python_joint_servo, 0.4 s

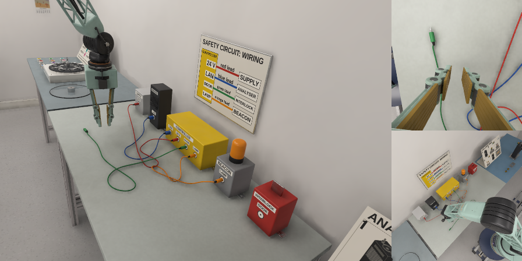R joints 9 30 117 1 32 -60, 690 -98 89, 2 1 -100, 76 -65 1, 27. Torso joints 49. Base. Camera -106 -872 626, 82 34 -46, 43 -90 11
arm.servo_j([0.154, 0.526, 2.039, 0.026, 0.555, -1.043])
arm.gripper.move(0.027)
torso.move(0.049)
base.move(0.000, 0.000, 0.000)

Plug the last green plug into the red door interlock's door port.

arm.servo_j([0.032, 0.522, 2.083, 0.057, 0.519, -1.234])
